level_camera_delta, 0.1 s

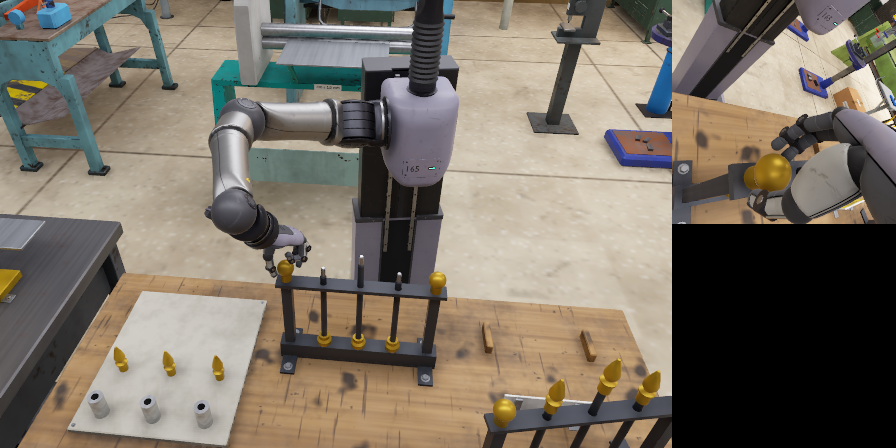R -93 674 740, -1 100 0, 77 1 64, 38, tips 12 14 104, 20 64 105, 5 64 105, -8 34 56. Base. Camera 906, 0 61 79, 100 0 0

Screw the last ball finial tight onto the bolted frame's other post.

R500500500501424499501t500500500i500500500m500500500r500500499 B500500500
